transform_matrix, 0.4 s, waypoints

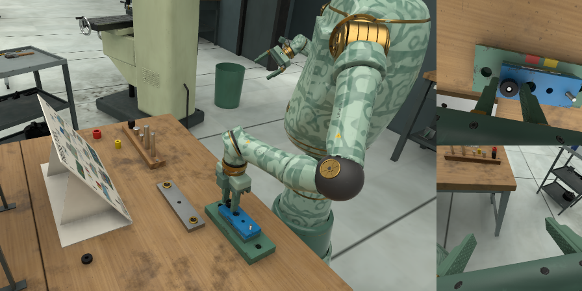R 272 -483 238, 74 36 -57, 62 -70 37, 110. L 269 312 71, -1 0 -100, -69 72 1, 35. Base. Camera 200 1022 699, 14 -84 -52, -97 -21 8
right matrix: 0.263 0.616 0.743 0.272 0.625 -0.695 0.355 -0.483 0.735 0.371 -0.567 0.238; gripper: 0.110
left matrix: -0.722 -0.692 -0.008 0.269 -0.692 0.722 0.002 0.312 0.004 0.008 -1.000 0.071; gripper: 0.035
base: 0.000 0.000 0.000

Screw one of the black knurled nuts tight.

right matrix: 0.263 0.616 0.743 0.272 0.624 -0.696 0.356 -0.483 0.736 0.370 -0.567 0.238
left matrix: -0.488 -0.873 -0.008 0.269 -0.873 0.488 0.003 0.312 0.001 0.009 -1.000 0.070; gripper: 0.024
